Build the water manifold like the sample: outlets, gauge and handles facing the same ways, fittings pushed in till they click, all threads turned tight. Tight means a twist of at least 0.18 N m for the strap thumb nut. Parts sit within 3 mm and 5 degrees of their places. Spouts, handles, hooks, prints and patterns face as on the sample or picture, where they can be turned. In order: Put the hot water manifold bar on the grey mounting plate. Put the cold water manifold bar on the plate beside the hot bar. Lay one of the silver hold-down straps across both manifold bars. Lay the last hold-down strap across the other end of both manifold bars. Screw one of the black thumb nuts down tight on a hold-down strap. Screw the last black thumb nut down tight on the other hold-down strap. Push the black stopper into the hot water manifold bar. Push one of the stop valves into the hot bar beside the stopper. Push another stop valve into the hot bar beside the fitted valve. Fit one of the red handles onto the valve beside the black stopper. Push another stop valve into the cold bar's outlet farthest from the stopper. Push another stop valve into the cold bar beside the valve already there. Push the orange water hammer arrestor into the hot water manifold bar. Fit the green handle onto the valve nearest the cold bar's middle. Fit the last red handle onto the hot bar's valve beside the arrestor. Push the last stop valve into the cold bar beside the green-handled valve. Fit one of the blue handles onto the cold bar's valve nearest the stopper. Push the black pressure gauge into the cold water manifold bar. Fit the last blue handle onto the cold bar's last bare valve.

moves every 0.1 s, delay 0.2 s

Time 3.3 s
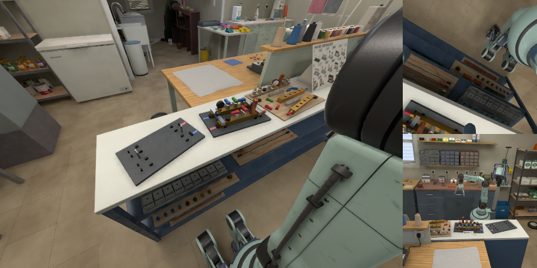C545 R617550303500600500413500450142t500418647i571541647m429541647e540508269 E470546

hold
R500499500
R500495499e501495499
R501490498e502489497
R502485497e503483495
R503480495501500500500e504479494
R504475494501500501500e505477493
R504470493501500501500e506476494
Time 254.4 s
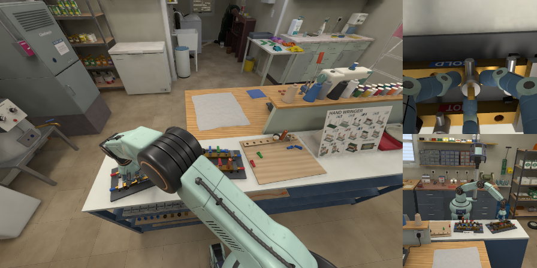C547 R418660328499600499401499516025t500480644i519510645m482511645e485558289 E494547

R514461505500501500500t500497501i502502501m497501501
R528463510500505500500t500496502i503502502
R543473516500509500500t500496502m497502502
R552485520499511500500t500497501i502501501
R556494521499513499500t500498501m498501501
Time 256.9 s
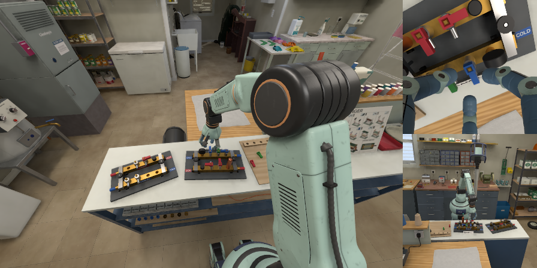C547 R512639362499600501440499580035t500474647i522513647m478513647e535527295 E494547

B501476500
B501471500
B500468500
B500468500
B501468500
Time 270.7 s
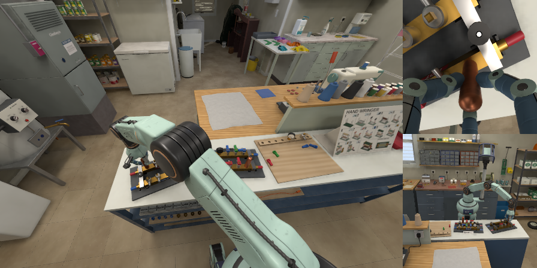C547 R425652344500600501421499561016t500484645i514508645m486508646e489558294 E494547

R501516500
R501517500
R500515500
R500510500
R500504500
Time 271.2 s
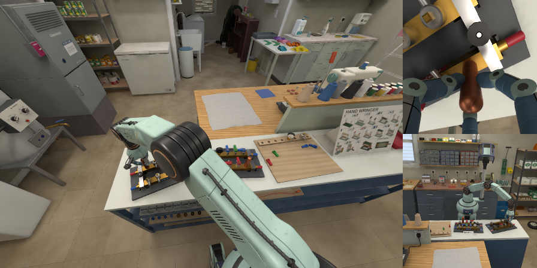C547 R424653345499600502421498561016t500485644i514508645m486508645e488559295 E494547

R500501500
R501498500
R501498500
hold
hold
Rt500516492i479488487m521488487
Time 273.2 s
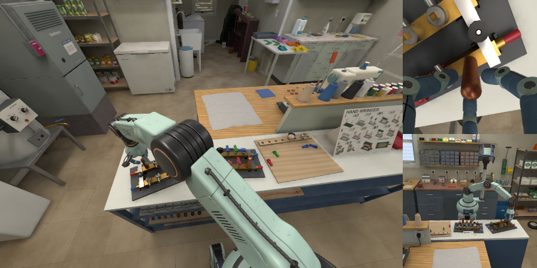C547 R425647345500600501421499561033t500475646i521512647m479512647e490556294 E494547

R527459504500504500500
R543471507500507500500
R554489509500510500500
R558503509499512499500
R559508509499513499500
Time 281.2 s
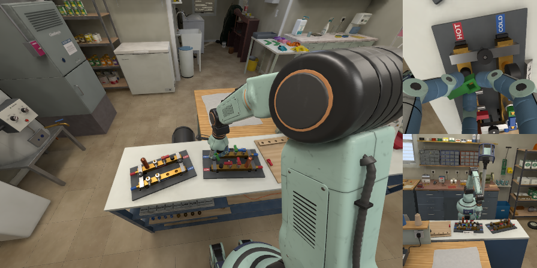C547 R516641347501600501563499578017t500484646i514508646m485508647e537521286 E494547

R440499484
R441499485500499501500
R441499485
R441499485500499501500t500506498i495496498
R442499485
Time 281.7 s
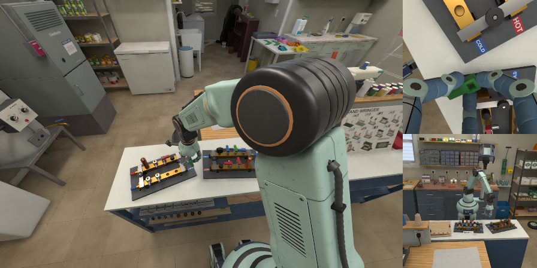C547 R483641339501600501561499579017t500484646i514508646m485508647e524523285 E494547

R442499485500499501500
R447504486
R457512489
R470519492
R485523496
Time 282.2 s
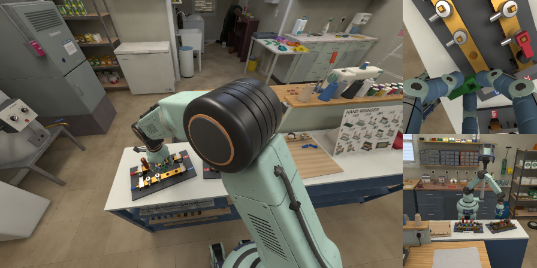C547 R452641331500600501560499580017t500484647i515507647m486508647e508531285 E494547

R496519499
R500509500
R501502500500499500500t500506497i494497497m506494497
R500500500
hold
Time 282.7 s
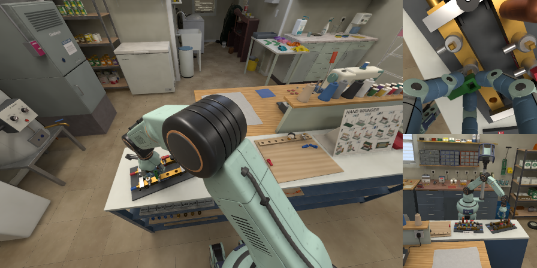C547 R444650329500600501560500580017t500484647i515507647m486508647e501537287 E494547

R500502501499501501500
R501506501498501502500
R502510501498501502500
R501511500
R500508500
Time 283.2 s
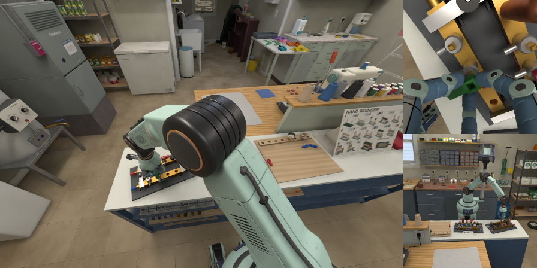C547 R444651329499600499560501580017t500484646i514508647m485508647e501538287 E494547

R500504500t500505498i496498498m506496497
Rm506495497
hold
Rt500506497
Rt500503498i498499499m503498498
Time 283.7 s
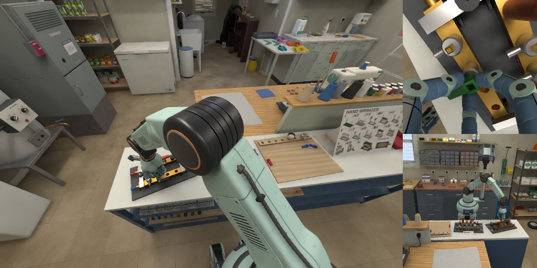C547 R444654329498600498560503580017t500484646i514508646m485508647e501539289 E494547

Rt500500501i500500501m501500500
Rt500498500i502501500m498501500
Rt500496500i504502500m496502500
hold
hold
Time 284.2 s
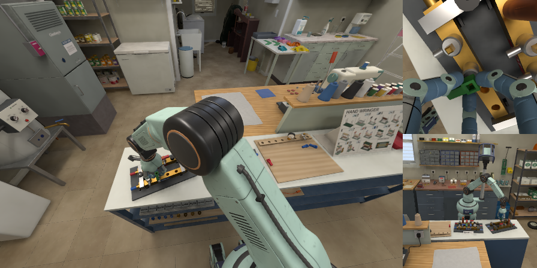C547 R444654329498600498560503580018t500483647i514508646m484508647e501539289 E494547

Rt500499500m499501500
Rt500499500i501501500
R500497500500499500500
R500492500501499499500
R499489501501499499500
R499488501501499498500
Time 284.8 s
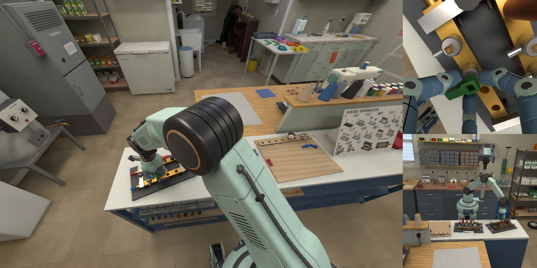C547 R444654329498600498560503580027t500479646i518510646m481510647e501539288 E494547

R499490501
hold
hold
hold
Rt500504501i497498501m505498500
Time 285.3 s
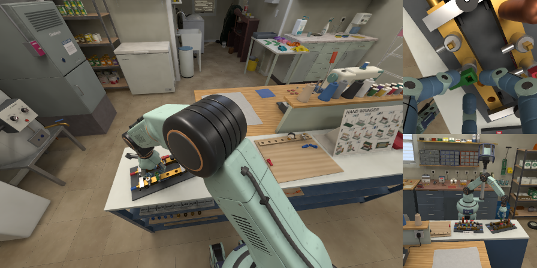C547 R444649330500600500559500581027t500478646i518510646m481510647e501537287 E494547

hold
Rt500505500i496498500m505498500
Rt500506500i495497500m505497500
Rt500506500i495497500m505497500
Rt500506500i495497500m505497500
Rt500506500i495497500m505497500
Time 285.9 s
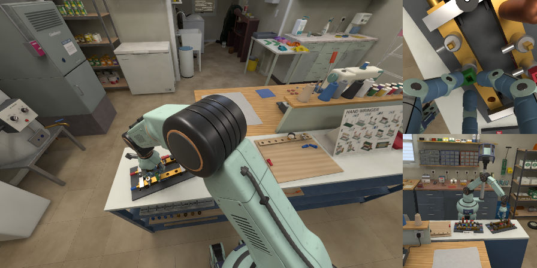C547 R444649330500600500559500581018t500483647i515509647m485508647e501538287 E494547

Rt500506500i495497500m505497500
Rt500506500i495497500m505497500
Ri494497499m505497499
Rt500505497i494497496m506496496
Rt500506497i493496496m507496496
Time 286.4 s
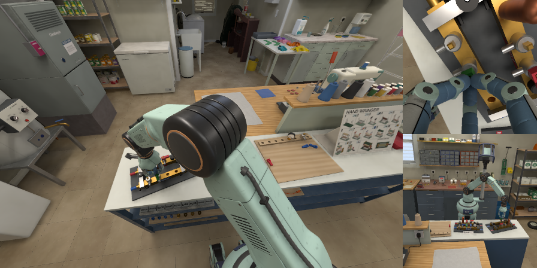C547 R444649330500600500559500581001t500493648i508504648m493504648e501538287 E494547

Rt500506497
hold
R500503500
R500508499
R500511499
R500513499t500511494i487492492m513492492
R500515499t500523485i473484478m528483478
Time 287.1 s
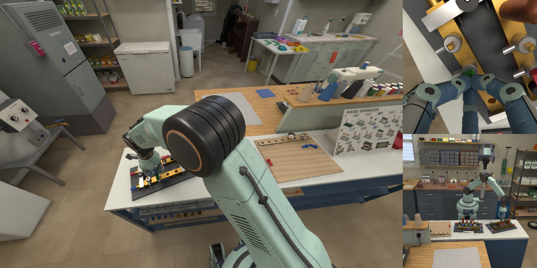C547 R444651330500600500559500581000t500494647i507504647m494504647e501538287 E494547

R500516500t500533474i462478460m538477460
R500517500t500533474i462478459m538477459
R500517500t500529478i466479466m534479466
Rt500525483i469482473m531481473
Rt500522486i473484478m527483478
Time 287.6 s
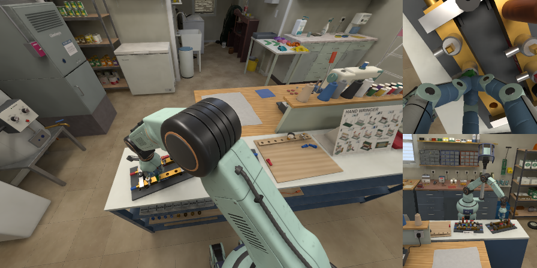C547 R443653330499600500559500581000t500496646i505504646m495504646e499540289 E494547

R500512500t500518489i477486483m522485483
R500504500t500514492i482489488m518488488
R499496500t500510495i487492492m513491492
R500489500t500509495i488493493m511492493
R500487500t500511495i487492492m513491492
R500492500t500512494i486491491m514491491
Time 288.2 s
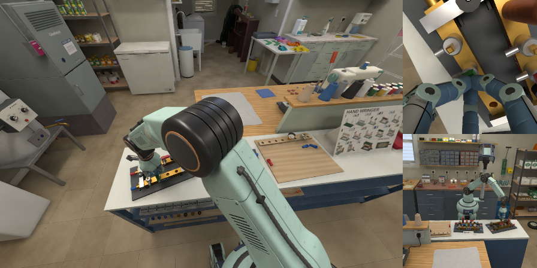C547 R444652329500600500559500581000t500495647i506504647m495504647e500539287 E494547

R500498500t500513493i485491490m515490490
Rt500514492i484490489m516489489
Ri483490488m517489488
R503495500t500511493i485491490m515491490
R507485501t500500497i497498495m503497495
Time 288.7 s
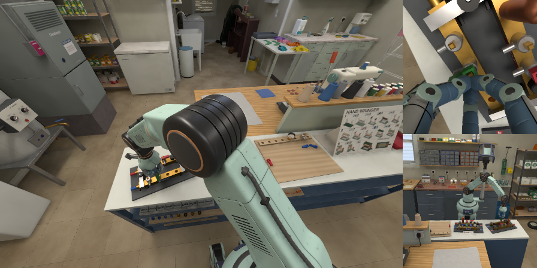C547 R444649329500600500559500581000t500495647i506504647m495504647e501537287 E494547

R519482504t500486499i510506499m489505499
R535488507t500482500i515509500m485509500
R549494510499501500500
R557495512499502500500i508505501
R563495512500502499500m496502500
